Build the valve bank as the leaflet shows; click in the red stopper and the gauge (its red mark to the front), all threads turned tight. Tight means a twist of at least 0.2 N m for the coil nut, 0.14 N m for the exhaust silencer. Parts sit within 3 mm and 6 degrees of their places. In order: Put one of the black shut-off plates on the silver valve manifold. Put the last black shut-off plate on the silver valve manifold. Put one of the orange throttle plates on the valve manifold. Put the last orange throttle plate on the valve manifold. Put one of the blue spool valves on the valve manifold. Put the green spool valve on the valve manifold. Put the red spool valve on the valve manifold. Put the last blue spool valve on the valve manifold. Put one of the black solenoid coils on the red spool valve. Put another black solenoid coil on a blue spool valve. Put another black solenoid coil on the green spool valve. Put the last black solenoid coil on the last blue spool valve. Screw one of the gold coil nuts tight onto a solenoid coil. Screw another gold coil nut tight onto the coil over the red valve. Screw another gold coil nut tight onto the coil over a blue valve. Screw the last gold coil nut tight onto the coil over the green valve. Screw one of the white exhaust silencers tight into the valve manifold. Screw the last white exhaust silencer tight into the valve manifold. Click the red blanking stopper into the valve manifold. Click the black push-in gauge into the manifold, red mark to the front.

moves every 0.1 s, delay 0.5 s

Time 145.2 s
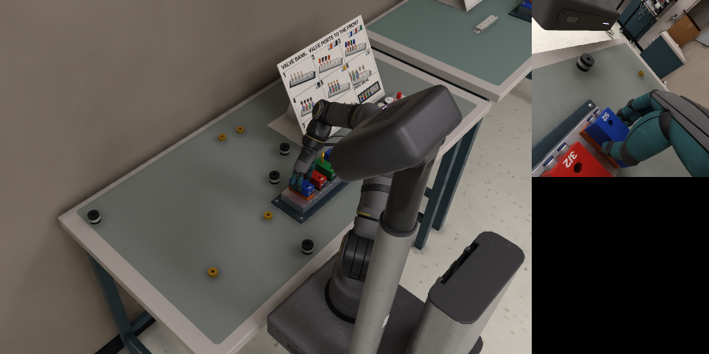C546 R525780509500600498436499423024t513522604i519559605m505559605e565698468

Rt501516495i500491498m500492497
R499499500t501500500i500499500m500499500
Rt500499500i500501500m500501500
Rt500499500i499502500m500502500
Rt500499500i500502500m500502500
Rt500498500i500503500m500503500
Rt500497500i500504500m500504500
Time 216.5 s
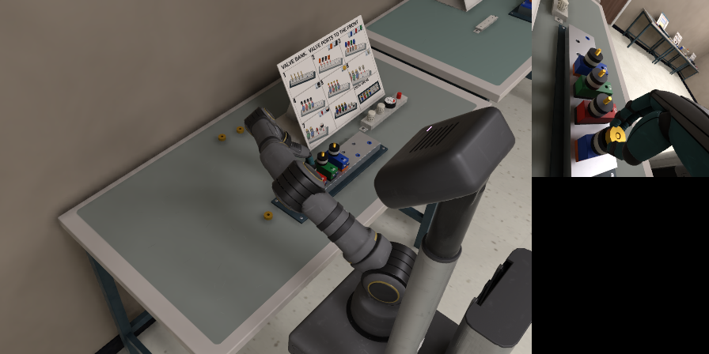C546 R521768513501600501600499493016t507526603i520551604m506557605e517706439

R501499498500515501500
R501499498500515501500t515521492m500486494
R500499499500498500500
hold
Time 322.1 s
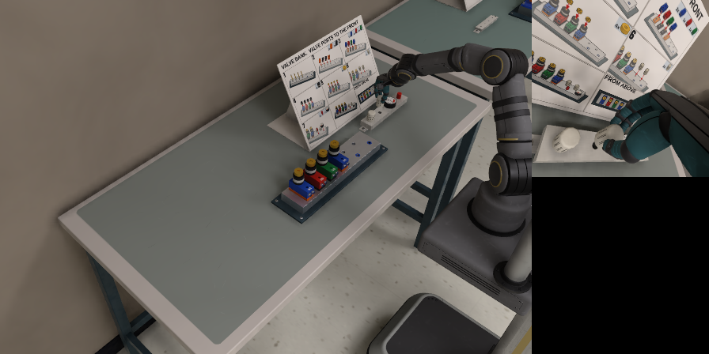C546 R592771603500600500468500595018t513525604i520556605m506556605e648688524

R469514446499457501500
R474521454499463501500
R480524464499470501500
R487525475499480500500
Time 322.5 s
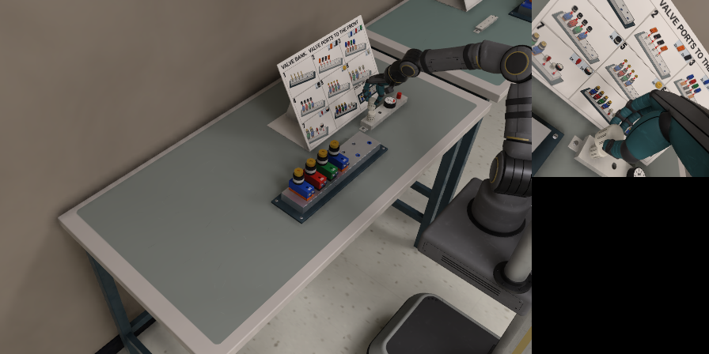C546 R580765585501600501426500567018t513525604i520556605m506556605e659689524

R493523486499489500500
R497516493500495500500
hold
hold
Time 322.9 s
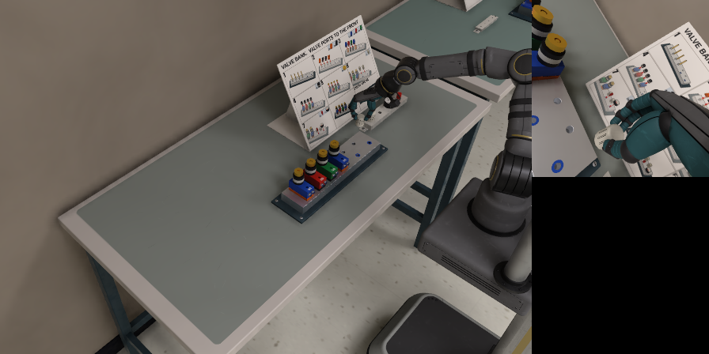C546 R571769568500600501403500526018t513525604i520556605m506556605e663698532

hold
hold
R500500501498500500500
R501501502495500500500
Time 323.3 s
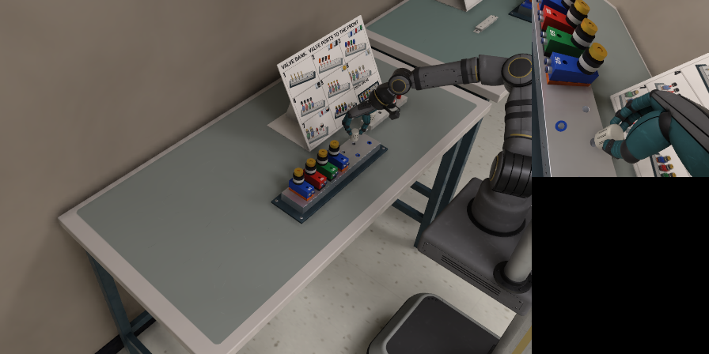C546 R568776563500600500401500512018t513525604i520556605m506556605e662702535

R501503502494500500500
R501505501495500500500
R500507501
R500507500
hold
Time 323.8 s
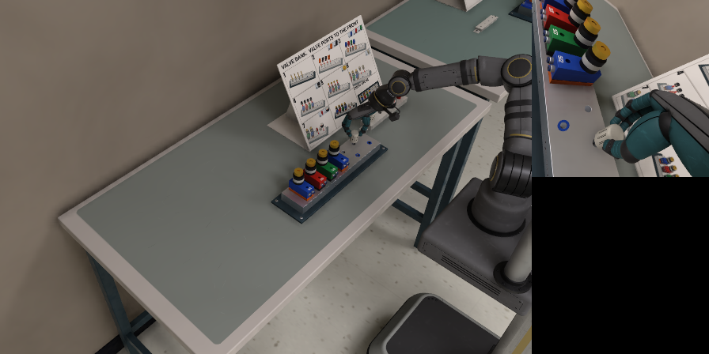C546 R568776563500600498401500512018t513525604i520556605m506556605e663703535

hold
hold
R499500500502516499500
R498501499504533498500
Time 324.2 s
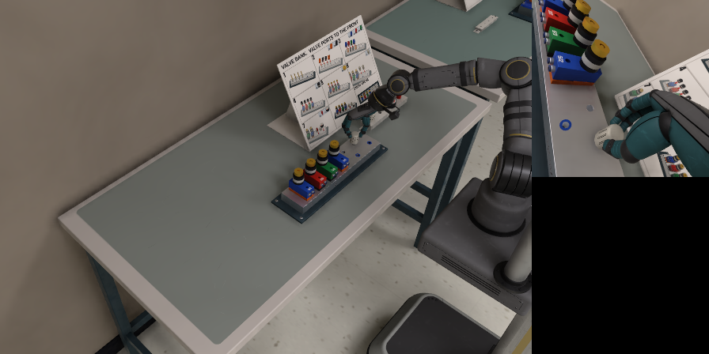C546 R568779563500600494401501512018t513525604i520556605m506556605e663706537

R499502499506546498500t501519493i499491497m499491497
R499501499505549499500e426434431
R500499501503549500500
R500498502501546501500t503518494i499493498m500492497e442475444
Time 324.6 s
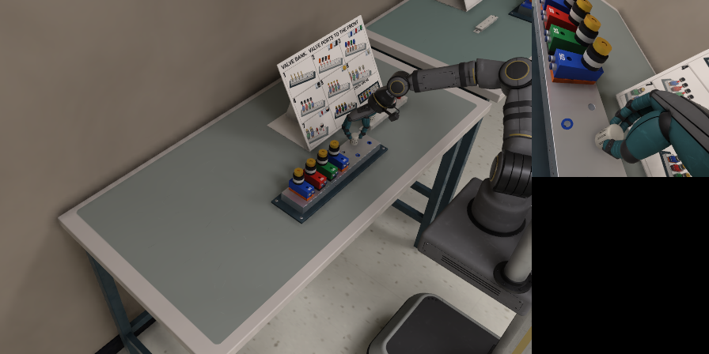C546 R568779563500600494401501514018t513525604i520555605m506556605e662705536

R500497503501534501500t504518494
R500498503501519501500m500491497
hold
hold
